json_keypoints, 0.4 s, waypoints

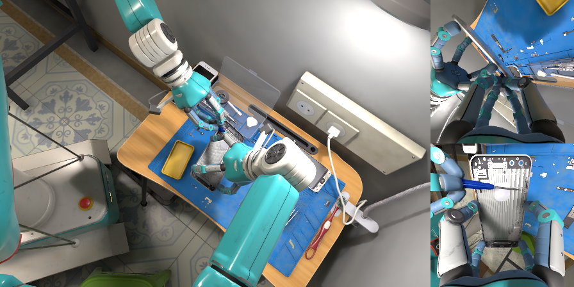R 571 -142 130, -39 41 -82, -12 -91 -40, 96, tips 0 -55 124, 53 0 124, 0 54 123, -56 0 124. L 590 -60 164, 43 -59 -68, -52 46 -72, 4, tips 0 8 123, 9 0 123, 0 -9 123, -10 0 124. Base. Camera 474 -329 785, 15 33 -93, 95 -30 5
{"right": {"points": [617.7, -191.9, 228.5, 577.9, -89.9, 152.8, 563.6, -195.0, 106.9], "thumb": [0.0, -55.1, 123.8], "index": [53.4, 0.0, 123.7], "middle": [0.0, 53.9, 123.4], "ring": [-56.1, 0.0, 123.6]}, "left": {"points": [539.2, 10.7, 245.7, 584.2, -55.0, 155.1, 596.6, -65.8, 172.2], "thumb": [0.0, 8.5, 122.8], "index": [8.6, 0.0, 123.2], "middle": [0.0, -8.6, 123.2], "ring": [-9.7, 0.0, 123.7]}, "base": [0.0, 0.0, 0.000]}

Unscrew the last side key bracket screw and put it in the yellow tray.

{"right": {"points": [617.8, -192.0, 228.6, 577.1, -96.7, 149.9, 564.6, -188.2, 109.9], "thumb": [0.0, -39.3, 123.6], "index": [26.4, 0.0, 120.6], "middle": [0.0, 24.9, 120.4], "ring": [-27.2, 0.0, 121.6]}, "left": {"points": [541.8, 7.1, 243.1, 587.7, -59.5, 153.8, 598.2, -68.6, 168.3], "thumb": [0.0, 0.2, 117.7], "index": [-3.7, 3.0, 115.9], "middle": [0.0, 2.6, 117.0], "ring": [3.3, 3.0, 116.4]}}
